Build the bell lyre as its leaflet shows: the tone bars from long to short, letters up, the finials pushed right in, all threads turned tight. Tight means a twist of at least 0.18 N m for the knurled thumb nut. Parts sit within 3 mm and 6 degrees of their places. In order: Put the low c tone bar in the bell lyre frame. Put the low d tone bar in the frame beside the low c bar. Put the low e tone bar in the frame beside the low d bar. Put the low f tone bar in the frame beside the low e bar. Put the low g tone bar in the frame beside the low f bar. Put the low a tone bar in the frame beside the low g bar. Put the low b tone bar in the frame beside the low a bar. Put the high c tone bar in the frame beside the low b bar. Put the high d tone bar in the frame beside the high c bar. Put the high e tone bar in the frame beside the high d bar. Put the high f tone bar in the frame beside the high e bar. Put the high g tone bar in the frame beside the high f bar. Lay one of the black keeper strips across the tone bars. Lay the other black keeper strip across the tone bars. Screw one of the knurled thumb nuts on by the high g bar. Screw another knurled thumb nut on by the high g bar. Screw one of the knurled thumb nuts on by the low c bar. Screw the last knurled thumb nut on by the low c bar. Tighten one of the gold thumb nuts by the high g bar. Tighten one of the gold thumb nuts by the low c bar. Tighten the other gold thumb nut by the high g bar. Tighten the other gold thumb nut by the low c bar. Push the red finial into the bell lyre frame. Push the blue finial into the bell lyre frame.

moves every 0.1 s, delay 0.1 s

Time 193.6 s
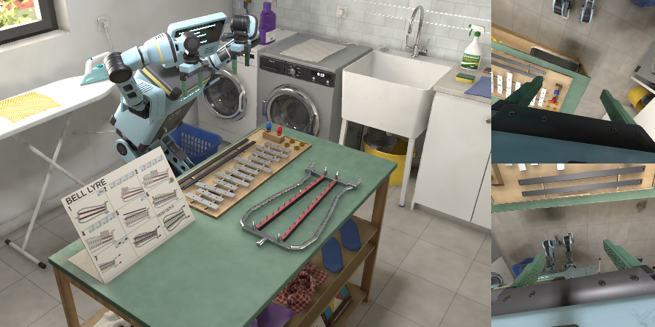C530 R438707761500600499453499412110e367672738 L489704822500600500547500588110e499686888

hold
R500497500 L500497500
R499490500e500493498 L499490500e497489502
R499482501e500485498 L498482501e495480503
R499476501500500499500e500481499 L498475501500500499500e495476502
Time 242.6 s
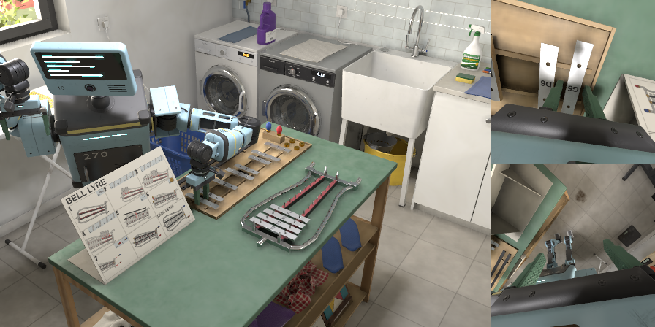C530 R320687619499600499404499470110e254654652 L454775655500600501440500420036e498731717

hold
hold
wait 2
L500496500
L500490500
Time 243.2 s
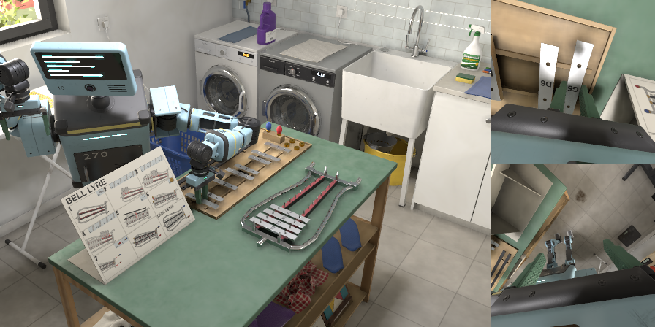C530 R320687619499600499404499470110e254654652 L454775655500600501440501420024e497731717

L503480499
L510468498
L522467496500499500500
L537479494
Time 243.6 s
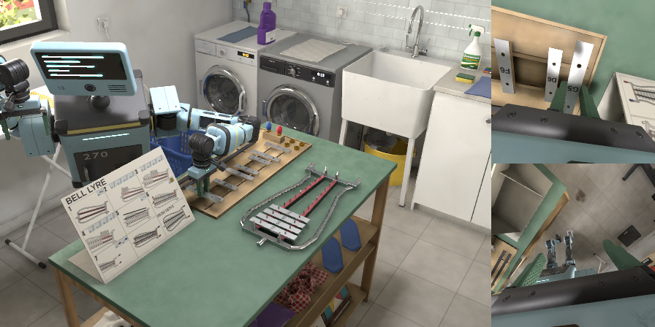C530 R320687619499600499404499470110e254654652 L457765654500600501440500420024e498729716

L547491492
L550497491
L550500491
L551501492
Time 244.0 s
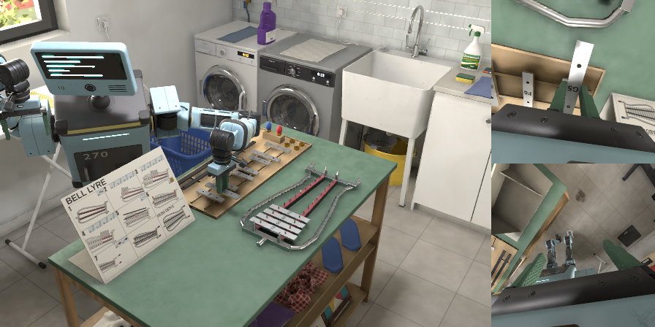C530 R320687619499600499404499470110e254654652 L480761650499600501441500419024e499725722

L551500492
L550500491e500498497
L550500490e500497494
L550501491
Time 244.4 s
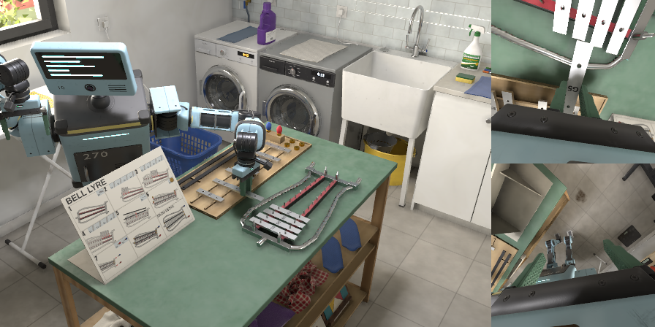C530 R320686619499600499404499470110e254654652 L499761647498600501441500419024e499725722

L550501491
L550501491
L551500491
L551500490500500498500
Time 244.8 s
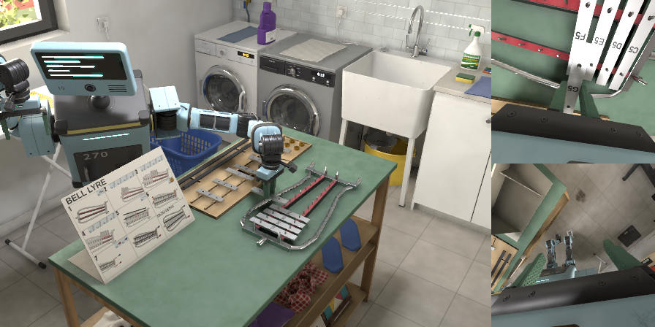C530 R320686619499600499404499470110e254654652 L521761644498600501441500419024e498725715

L547504491
L541511492
L529514494
L513514497
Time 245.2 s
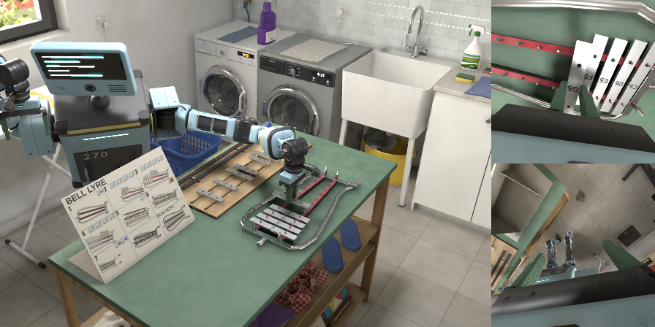C530 R320687619499600499404499470110e254654652 L541765641498600501441500419024e495724700

L503510499
hold
hold
hold
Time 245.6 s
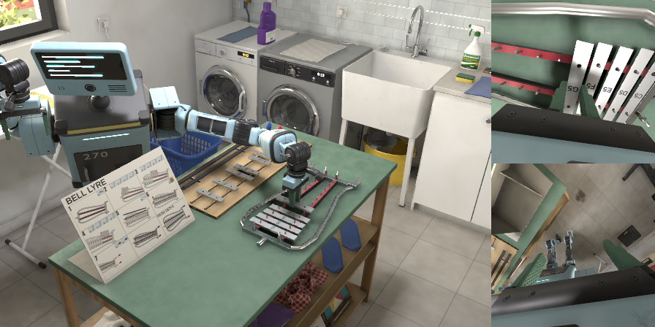C530 R320687619499600499404499470110e254654652 L541767641500600501441500419024e495725700

L500500499
L500501498
L500502498
L500504499
L500505500
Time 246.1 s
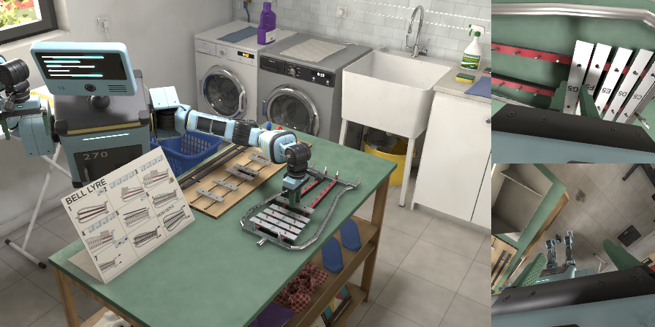C530 R320687619499600499404499470110e254654652 L542768640500600501441501419024e495725699

L500505500
L500505500
L500505500
L501505500
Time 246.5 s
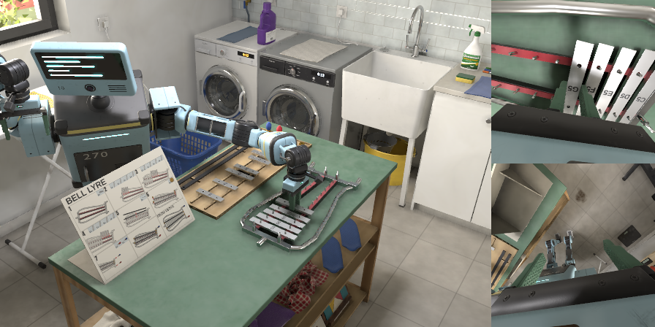C530 R320687619499600499404499470110e254654652 L541771640500600501441501419024e495726700

L501504500
L500505500
L500505500
L500504500
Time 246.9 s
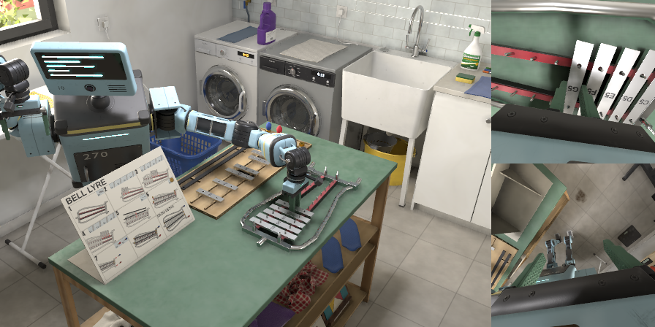C530 R320687619499600499404499470110e254654652 L542773640500600501441501419024e495727700

hold
hold
hold
L500501500500500500510
L500501500500500500503
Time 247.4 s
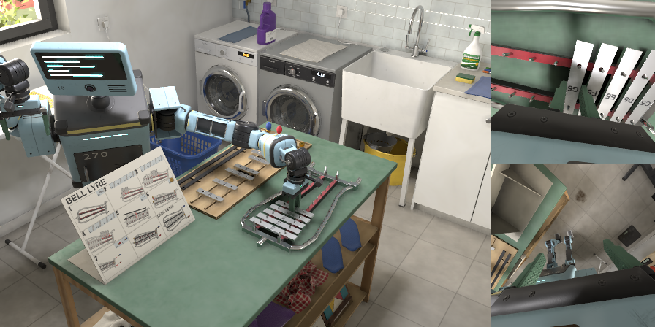C530 R320687619499600499404499470110e254654652 L542773640500600501441500419029e495727700

L500499500
L500497499
L501495500
L500493501
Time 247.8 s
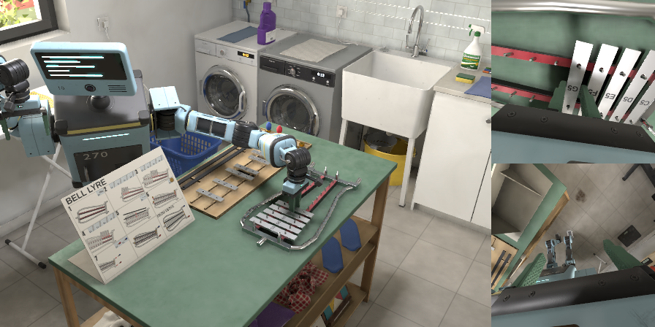C530 R320687619499600499404499470110e254654652 L542772640500600501441500419027e495727700

L500491501
L500489500
L499485503
L498479510
